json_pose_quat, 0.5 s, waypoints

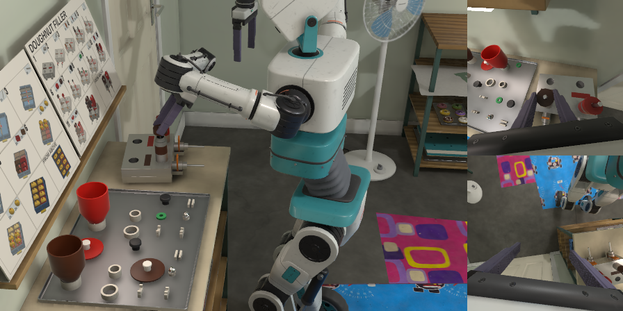R 381 -336 297, 0 0 -100, 0 100 0, 128. L 502 100 182, 45 36 -82, 63 -78 0, 42. Base. Camera -351 1618 1128, 31 -79 -52, -93 -37 1
{"right": {"position": [0.381, -0.336, 0.297], "rotation": [0.000, 0.000, 1.000, 0.000], "gripper": 0.128}, "left": {"position": [0.502, 0.100, 0.182], "rotation": [0.099, -0.899, -0.318, -0.283], "gripper": 0.042}, "base": [0.000, 0.000, 0.000]}

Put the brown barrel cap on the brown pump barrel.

{"right": {"position": [0.382, -0.336, 0.297]}, "left": {"position": [0.503, 0.100, 0.170], "gripper": 0.032}}
